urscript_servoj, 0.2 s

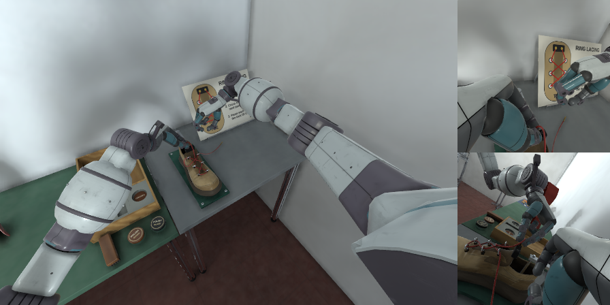R joints 72 29 -52 47 112 -88 -89, 802 -203 980, -5 31 -95, -11 94 32, 5, tips 24 40 134, 26 76 136, 8 55 92. L joints 48 21 -43 97 40 -58 63, 736 -93 990, -5 -69 -72, -100 -1 8, 0, tips 21 -49 153, 25 -68 155, 9 -56 79. Torso joints 554. Base. Head -23 45. Camera 122 -32 1536, 65 -28 -71, -40 -92 0
servoj([1.2574, 0.5108, -0.9049, 0.8131, 1.9602, -1.5292, -1.5505]) # right
rq_move(245) # right
set_thumb([0.024, 0.040, 0.134]) # right
set_index([0.026, 0.076, 0.136]) # right
set_middle([0.008, 0.055, 0.092]) # right
servoj([0.8360, 0.3659, -0.7489, 1.6847, 0.6976, -1.0182, 1.1008]) # left
rq_move(255) # left
set_thumb([0.021, -0.049, 0.153]) # left
set_index([0.025, -0.068, 0.155]) # left
set_middle([0.009, -0.056, 0.079]) # left
set_torso([0.554])
set_base([0.000, 0.000, 0.0000])
set_head([-0.4069, 0.7923])

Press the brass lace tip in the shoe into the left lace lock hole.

servoj([1.2596, 0.5100, -0.9048, 0.8112, 1.9600, -1.5301, -1.5509]) # right
rq_move(244) # right
set_index([0.027, 0.075, 0.136]) # right
set_middle([0.008, 0.055, 0.093]) # right
servoj([0.8348, 0.3651, -0.7503, 1.6808, 0.6965, -1.0167, 1.0988]) # left
set_thumb([0.023, -0.064, 0.148]) # left
set_index([0.027, -0.054, 0.150]) # left
set_base([0.000, 0.000, -0.0001])
set_head([-0.4051, 0.7933])
